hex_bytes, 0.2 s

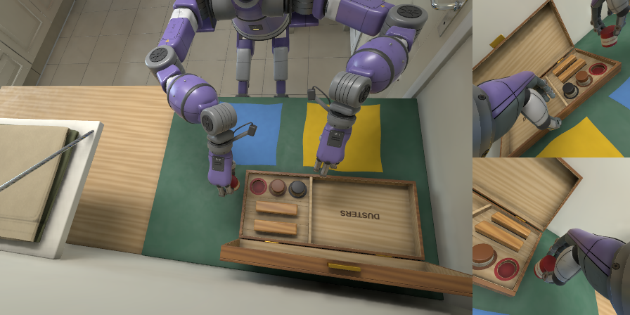R -142 718 196, 0 100 0, -21 0 -98, 33, tips 15 23 124, 24 72 125, 6 71 125, -10 42 56. L 128 707 246, 0 100 0, 29 0 96, 45, tips 15 -16 124, 24 -77 126, 6 -77 125, -10 -41 66. Base. Camera 838, -16 92 35, 99 17 0

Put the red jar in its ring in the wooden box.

A0878083E80180876ACFA80080080080080080080080080080080080080080080080080080086A800800800800800800800800800800800800800800800
